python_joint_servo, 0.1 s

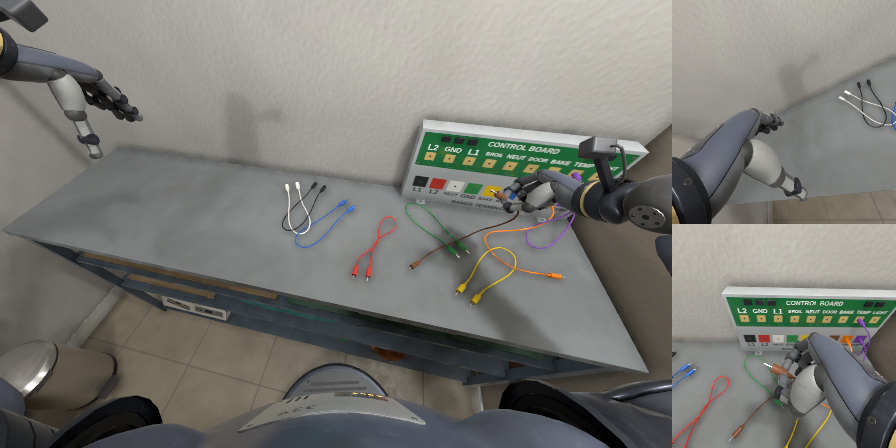R joints -20 65 36 132 62 -70 71, 454 -371 243, 31 47 -83, 84 -54 1, 1, tips 18 36 106, 18 57 109, 7 45 63, -10 43 55, -22 42 50. L joints 74 63 -32 107 72 -104 30, 506 366 388, 0 0 -100, -100 0 0, 96, tips 15 12 123, 21 -106 124, 4 -106 125, -13 -107 122, -28 -104 102. Torso joints 751. Base. Head -2 52. Camera 125 -3 596, 62 -2 -79, -3 -100 0
right.servo_j([-0.353, 1.143, 0.626, 2.299, 1.075, -1.222, 1.244])
right.gripper.move(0.001)
right.move_thumb(0.018, 0.036, 0.106)
right.move_index(0.018, 0.057, 0.109)
right.move_middle(0.007, 0.045, 0.063)
right.move_ring(-0.010, 0.043, 0.055)
right.move_little(-0.022, 0.042, 0.050)
left.servo_j([1.296, 1.108, -0.553, 1.864, 1.258, -1.810, 0.521])
left.gripper.move(0.096)
left.move_thumb(0.015, 0.012, 0.123)
left.move_index(0.021, -0.106, 0.124)
left.move_middle(0.004, -0.106, 0.125)
left.move_ring(-0.013, -0.107, 0.122)
left.move_little(-0.028, -0.104, 0.102)
torso.move(0.751)
base.move(0.000, 0.000, 0.000)
head.move(-0.033, 0.903)

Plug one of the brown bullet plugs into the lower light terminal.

right.servo_j([-0.354, 1.119, 0.666, 2.281, 0.991, -1.293, 1.330])
right.gripper.move(0.000)
right.move_thumb(0.022, 0.064, 0.084)
right.move_index(0.025, 0.030, 0.085)
right.move_ring(-0.011, 0.043, 0.055)
right.move_little(-0.021, 0.041, 0.051)
left.servo_j([1.296, 1.108, -0.553, 1.865, 1.258, -1.811, 0.522])
